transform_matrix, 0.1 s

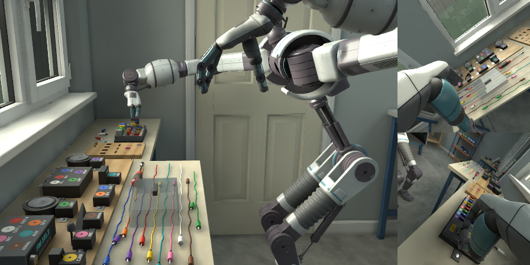R 763 -382 47, -2 6 -100, -15 99 6, 0, tips 24 46 133, 27 69 136, 9 55 85. L 362 582 369, 0 0 -100, -100 0 0, 119, tips 22 14 152, 30 -130 154, 6 -130 154. Base. Camera 445 1503 487, 0 -97 -25, -100 0 0
right matrix: -0.988 -0.153 -0.021 0.763 -0.154 0.986 0.061 -0.382 0.011 0.063 -0.998 0.047; gripper: 0.000; thumb: 0.024 0.046 0.133; index: 0.027 0.069 0.136; middle: 0.009 0.055 0.085
left matrix: -0.004 -1.000 -0.001 0.362 -1.000 0.004 -0.003 0.582 0.003 0.001 -1.000 0.369; gripper: 0.119; thumb: 0.022 0.014 0.152; index: 0.030 -0.130 0.154; middle: 0.006 -0.130 0.154
base: 0.000 0.000 0.000

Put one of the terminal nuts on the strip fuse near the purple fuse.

right thumb: 0.025 0.048 0.133; index: 0.027 0.067 0.134
